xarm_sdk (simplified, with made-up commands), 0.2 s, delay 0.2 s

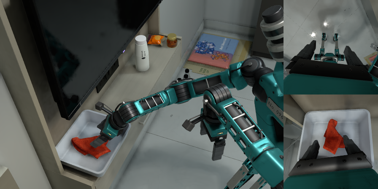R 667 -326 900, 56 -36 -75, -55 -84 0, 80. L 363 -1 1075, 0 -1 -100, -14 -99 1, 93. Camera 766 567 1946, -23 -69 -69, -93 36 -5
right.set_servo_cartesian([667.2, -326.2, 899.8, -179.7, -41.8, -33.3])
right.set_gripper_position(721)
left.set_servo_cartesian([362.7, -0.9, 1075.0, 179.6, 0.0, -8.3])
left.set_gripper_position(842)

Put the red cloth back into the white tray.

right.set_servo_cartesian([616.3, -292.8, 933.5, -180.0, -44.4, -33.0])
left.set_servo_cartesian([362.6, -1.1, 1075.2, 179.7, -0.1, -8.3])
